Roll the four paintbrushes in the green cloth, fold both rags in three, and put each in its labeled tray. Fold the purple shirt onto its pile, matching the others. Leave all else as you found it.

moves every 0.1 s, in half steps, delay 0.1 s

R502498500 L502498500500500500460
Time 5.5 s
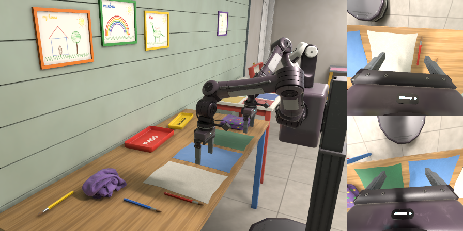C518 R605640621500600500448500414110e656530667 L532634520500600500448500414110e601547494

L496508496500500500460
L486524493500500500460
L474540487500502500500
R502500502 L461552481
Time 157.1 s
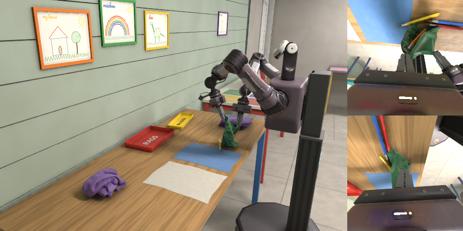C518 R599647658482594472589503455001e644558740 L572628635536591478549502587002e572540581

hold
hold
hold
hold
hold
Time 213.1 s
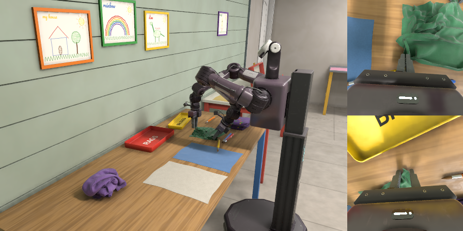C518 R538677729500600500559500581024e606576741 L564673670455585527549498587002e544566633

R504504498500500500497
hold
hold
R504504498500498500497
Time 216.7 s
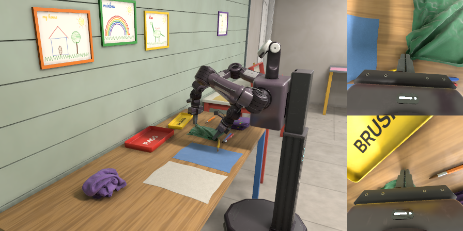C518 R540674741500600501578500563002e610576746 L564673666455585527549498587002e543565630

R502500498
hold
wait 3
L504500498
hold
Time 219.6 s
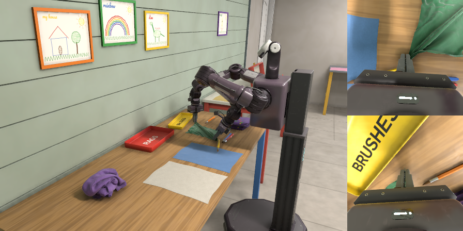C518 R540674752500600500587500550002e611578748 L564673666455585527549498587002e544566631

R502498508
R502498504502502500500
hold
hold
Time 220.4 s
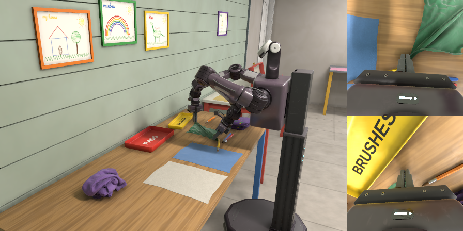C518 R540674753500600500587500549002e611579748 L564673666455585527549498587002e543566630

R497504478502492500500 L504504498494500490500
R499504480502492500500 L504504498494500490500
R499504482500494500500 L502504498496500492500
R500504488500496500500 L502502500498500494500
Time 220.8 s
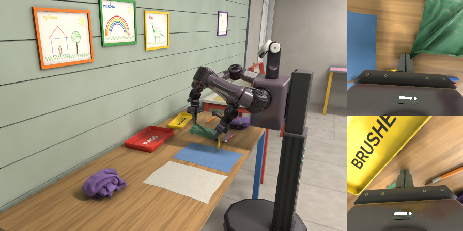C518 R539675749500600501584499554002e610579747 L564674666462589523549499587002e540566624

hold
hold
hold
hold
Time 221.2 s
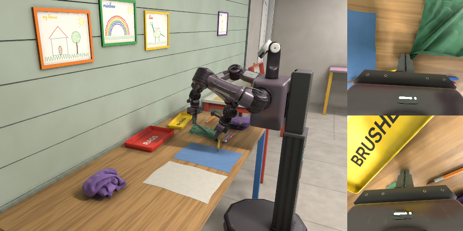C518 R539676747500600501583499556002e609579746 L564674666464591522549498587002e539566622

hold
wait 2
R504500500500500500528 L502498500500500500528
hold
hold
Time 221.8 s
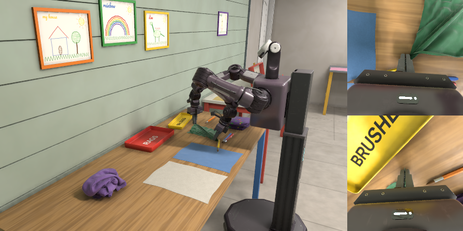C518 R539676748500600501583499556002e610579746 L564674666464591522549498587002e539566622

L502500498
hold
hold
hold
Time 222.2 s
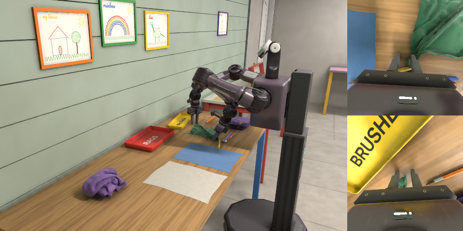C518 R539676748500600501583499556030e610579746 L564674666464591522549498587030e539566622

hold
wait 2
R502474498500504500500 L502478496496500494500
R504448496500510500500 L500454494492500488500
R514432489500516500500 L494438496489498482500
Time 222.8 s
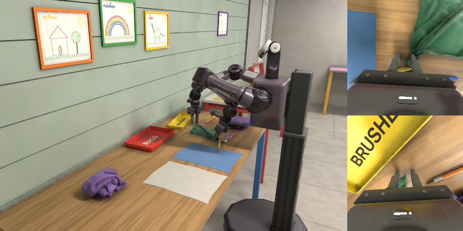C518 R539674748501600500584499555030e610578746 L564673666466592521549499587030e539565619

R527430481500522500500e524460509 L484434503487498478500
R545448470500526500500 L465446523489492480500
R563472460500530500500 L447468540491486484500e499496482
R570488455500532500500 L438482548493484486500e500502504
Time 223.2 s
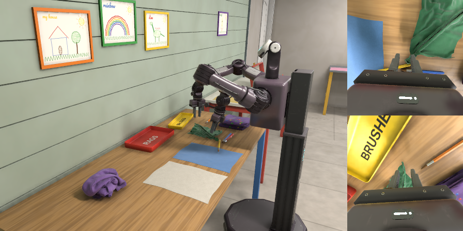C518 R545661743500600501591500541030e616570750 L560660668479597513546499589030e539560604

R572490453500534500500e545482524 L434488552496486488500e499506518
R574488451500534500500e543478518 L434492550496486490500
R576488449498532498500e541486519 L434492548496484490500
R574490449498532498500e536482511 L434490548496484488500
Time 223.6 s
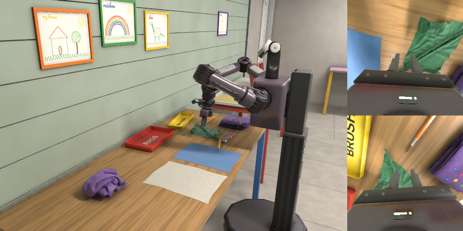C518 R560658734500600501599500516030e628566757 L545657679488599506536499593030e539560607

R572490451500532500500e534482509 L434490548496486488500
R568490453500530500500e530492511 L440492544496486490500
R561490460500526498500 L447492542498488492500
R549492466498522498500 L459494534498490494500
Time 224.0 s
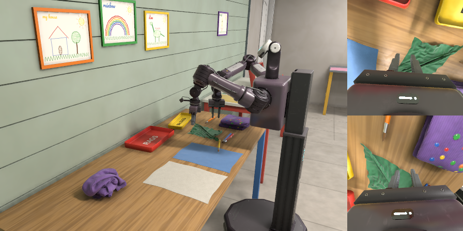C518 R576656723499600501600501493030e636563760 L531655689496600501525500597030e540562618

R535494475498516500500e514492501 L469496523498492496500
R521496485500508500500 L484496511
hold
hold
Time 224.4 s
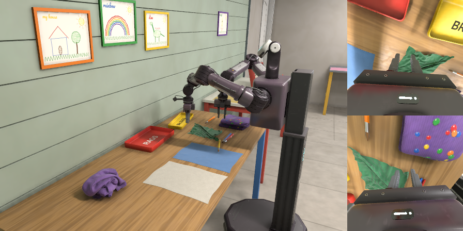C518 R584655719500600501598501480030e640562760 L523654695500600500519500598030e542564625

L500498498
hold
R502502498500502500494 L502500500500500500492
R500508492500506500500 L504508502500504500500
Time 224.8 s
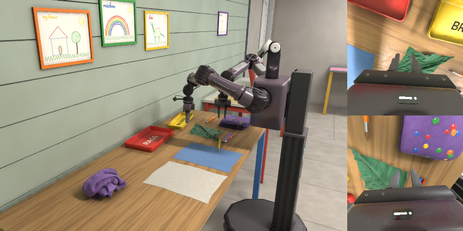C518 R584655718500600500598500481030e640562760 L523654695500600500519500598030e542564625

R497516484500510500500 L506518504500510500500
R495524478500514500500 L508526508500516500500
R495530474500518500500 L508530510500520500500
R495534472500522500500 L508532510500520500500
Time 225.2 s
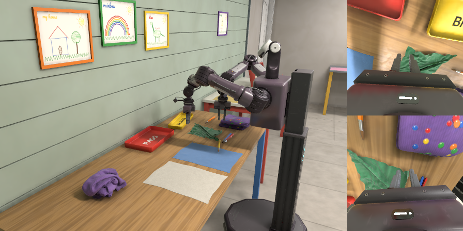C518 R583659716500600500596500473024e636564760 L524658697500600500526500596022e542566627

R495534474500522500500 L510532512502520500500
R495532474500520500500 L510532512502520500500
R495532474500518500500 L510534510500520500500
R497536480500514500500e472518489 L508536506500516502500
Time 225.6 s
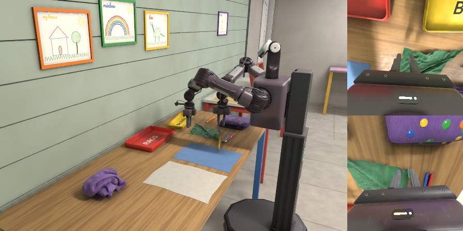C518 R582666710501600500591500458024e629568758 L526666699500600500541500591022e542569630

R499538486500510500500e478518493 L504538504502510502500
R500534494e484518497 L504534500
R500526498 L502526500
R502514498 L502514498500500500500
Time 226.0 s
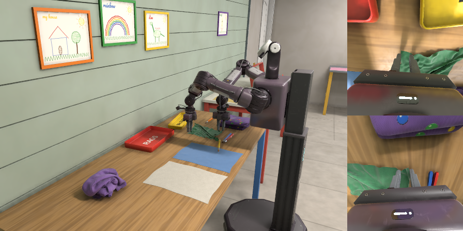C518 R581675707501600500587499451024e624572756 L527674701500600500549500587022e542573633

hold
hold
hold
hold
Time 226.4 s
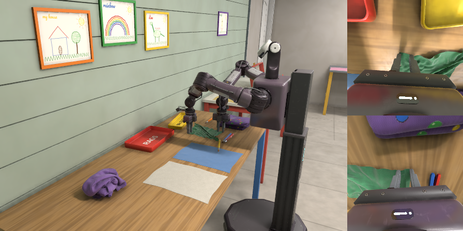C518 R581676707501600500587500451024e624573756 L527676701500600500549500587022e541574633

hold
L500498498
L498498498
hold
L502498498
hold
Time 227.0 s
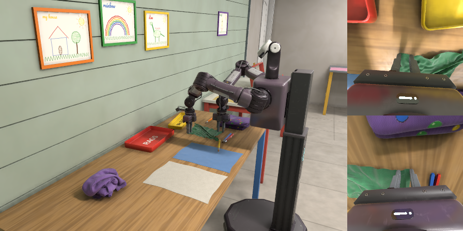C518 R581676707501600500587499451024e624573756 L527676701500600500549500587022e541574633

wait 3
R502502500 L502502498
R502504500 L502506498
R502506498 L500506500
L500504500
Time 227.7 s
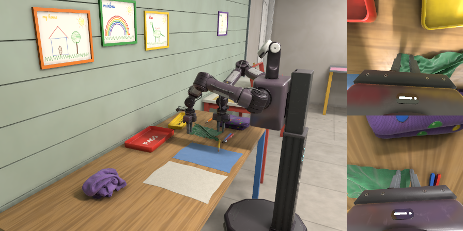C518 R581677707501600500587500451024e624573757 L527676701500600500549500587022e541575633

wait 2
R502506500500500500497 L502502498500500500497
hold
R502504498
R502504500500500500508 L502504498500500500508
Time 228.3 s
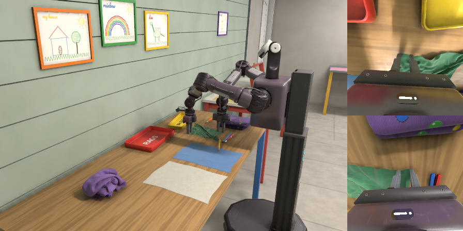C518 R581677707500600500587500451024e624573757 L527677701500600500549500587022e541575634

R502504500500500500497
L502504498500500500497
hold
R502504500502500500496
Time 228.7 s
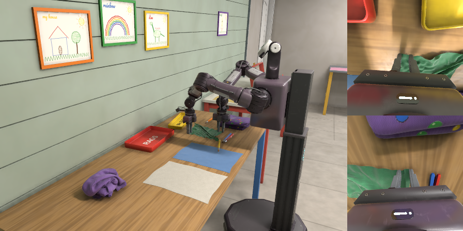C518 R581677707500600500587500451018e624573757 L527677701500600500549500587019e541575634

L502504498500500500497
R500504500500500500497
L502504498500500500497
R500504500500502500497
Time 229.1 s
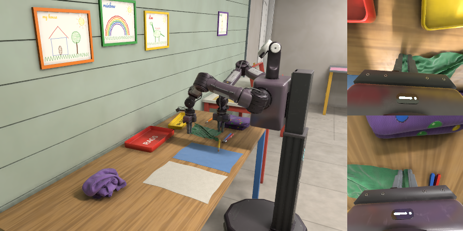C518 R581677707501600500587500452014e624573757 L527677701499600500549500587010e541575634

L502504498500500498497
R502504498500500500497
L502502496500500500497
R502504500500500500497 L502504496
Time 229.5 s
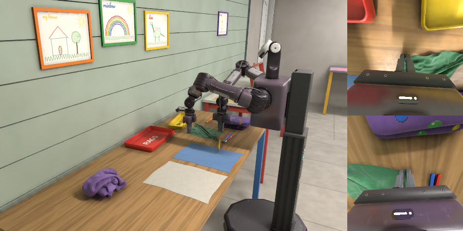C518 R581677707501600500587499451007e624573757 L527677701500600500549500587002e541575634

L502504498
R502504498
hold
L502506498500500500508
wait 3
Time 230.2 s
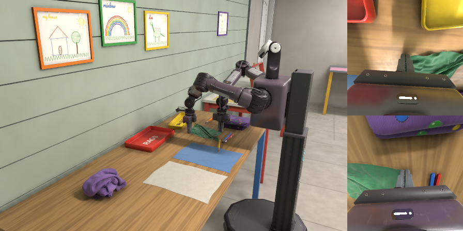C518 R581676707500600500587500451002e624573757 L527677701500600500549500587002e541575633

hold
L502504498
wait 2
R506502502 L496504494500494500490
R512502504 L488502490500488500500
